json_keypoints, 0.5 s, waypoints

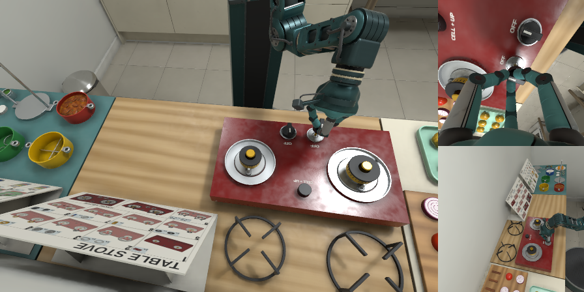R 457 82 126, -1 1 -100, -92 40 1, 10, tips 0 -12 152, 12 7 152, -11 7 152. Base. Camera 789 -173 654, -50 -4 -87, 7 99 -8
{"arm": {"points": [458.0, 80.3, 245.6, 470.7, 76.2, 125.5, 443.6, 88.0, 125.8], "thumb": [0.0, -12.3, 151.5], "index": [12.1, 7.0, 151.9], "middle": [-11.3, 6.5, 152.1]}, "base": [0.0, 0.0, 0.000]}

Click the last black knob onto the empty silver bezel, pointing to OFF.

{"arm": {"points": [458.1, 78.9, 230.4, 467.0, 76.2, 110.3, 448.6, 84.1, 110.5], "thumb": [0.0, -2.6, 146.5], "index": [-3.9, -1.0, 142.9], "middle": [5.7, -1.5, 142.1]}}
